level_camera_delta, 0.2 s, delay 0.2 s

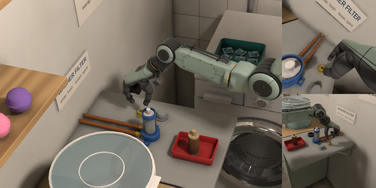R -98 1127 1289, 1 100 0, -93 1 37, 18, tips 19 30 148, 20 83 150, 8 52 89, -13 48 79. Base. Camera 1198, -5 65 76, 100 8 0

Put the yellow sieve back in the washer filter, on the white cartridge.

R501520499501500501500t500501500i499499500m500500500r500501500 B500500500
